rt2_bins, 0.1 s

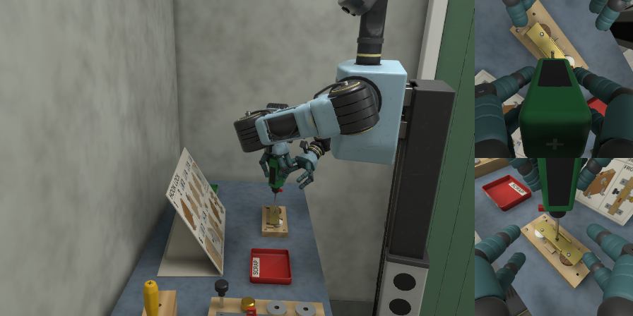R 272 -231 157, 41 76 -50, 88 -47 0, 70, tips 18 -43 131, 19 43 131, -19 42 131, -19 -43 131. L 316 -162 197, -2 -1 -100, -90 44 1, 35, tips 18 26 130, 19 -26 130, -19 -24 130, -19 24 130. Base. Camera 47 1083 706, 30 -89 -33, -95 -32 1

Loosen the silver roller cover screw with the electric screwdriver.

0 128 128 128 128 128 128 95 128 128 128 128 128 128 128 128 128 128 128 128 128 128 128 128 128 128 209 128 128 128 128 128 128 128 128 128 128 128 128 128 128 128
